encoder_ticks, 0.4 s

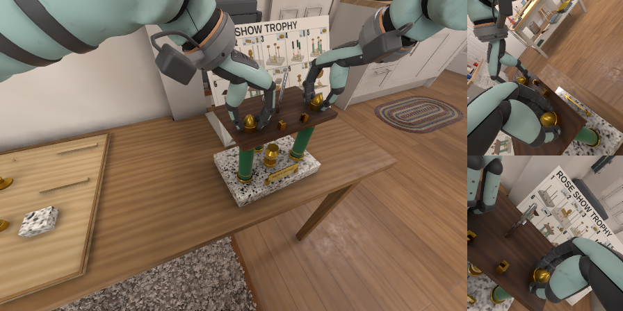R joints 119 75 -62 105 115 -92 64, 620 -161 190, 0 0 -100, 92 40 0, 18, tips 13 23 104, 20 53 105, 5 54 105. L joints 127 53 -66 96 129 -79 26, 554 -27 190, 0 0 -100, -31 95 0, 17, tips 13 -25 104, 20 -55 105, 5 -54 105. Torso joints 43. Base. Head 0 21. Camera 320 -1 366, 67 0 -74, 0 -100 0
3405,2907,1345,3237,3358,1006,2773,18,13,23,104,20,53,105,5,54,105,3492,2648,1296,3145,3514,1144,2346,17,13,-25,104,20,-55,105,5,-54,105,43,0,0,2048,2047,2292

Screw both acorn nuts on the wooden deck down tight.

3457,2895,1288,3262,3322,939,2981,1,17,54,90,18,37,99,4,37,97,3446,2593,1361,3041,3661,1035,2097,1,16,-54,90,18,-38,99,4,-40,97,43,0,0,2048,2048,2292
